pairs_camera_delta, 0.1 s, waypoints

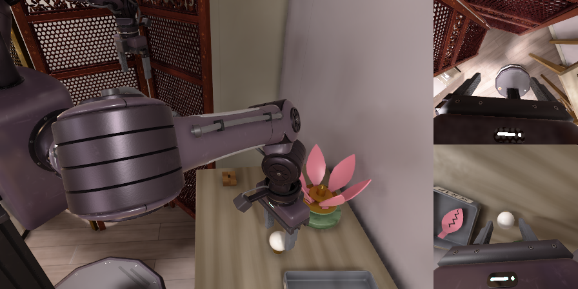R 137 194 621, 9 80 59, -49 -48 73, 56. L -279 -252 982, 3 82 57, 80 32 -51, 110. Base. Camera 577, -3 -82 -57

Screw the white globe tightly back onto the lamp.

R: position x=+3 y=+14 z=+10 | L: position x=+0 y=+0 z=+0 | base forward=+0 left=+0 turn_left=+0.0
